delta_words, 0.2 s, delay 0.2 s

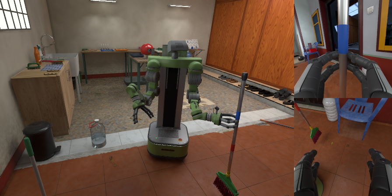R -11 635 1095, 39 74 -54, -81 0 -59, 126, tips 18 -74 147, 18 74 147, -18 74 147, -18 -74 147. L 591 547 927, 85 -9 -51, -50 11 -86, 14, tips 18 15 146, 18 -15 146, -18 -15 146, -18 16 145. Base. Camera 1347, 1 39 92, 100 -2 0

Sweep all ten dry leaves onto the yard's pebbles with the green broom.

R left 1 away 1 tipaway 0t500499500i500501500m500501500r500500500 L left 1 up 2 away 1 tipaway 0 close 14t500474486i501537478m501536479r501465480 B500499501
